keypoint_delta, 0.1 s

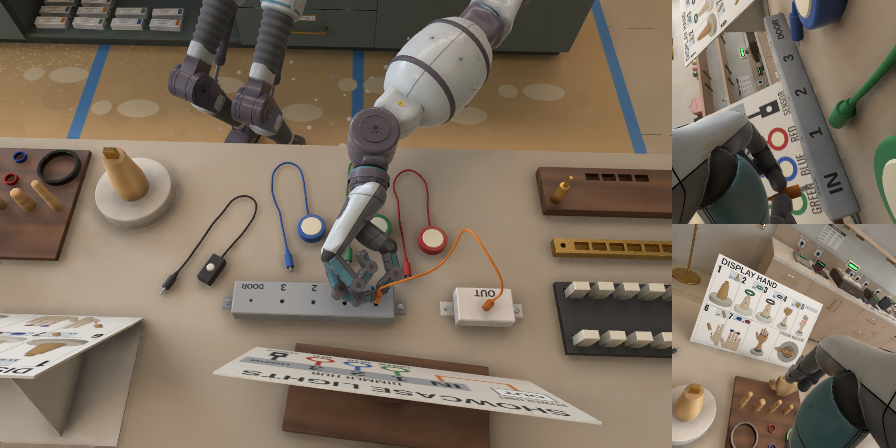R -458 498 627, 0 100 0, -42 0 -91, 119, tips 21 -14 152, 30 130 154, 6 130 155. L 68 749 282, 50 31 -81, 84 8 54, 0, tips 25 -45 133, 27 -70 135, 9 -56 78. Camera 820, 0 88 48, 100 0 0

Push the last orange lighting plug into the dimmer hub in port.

R500500500 L499507501500498498500498499t501490495i502510494m500500500
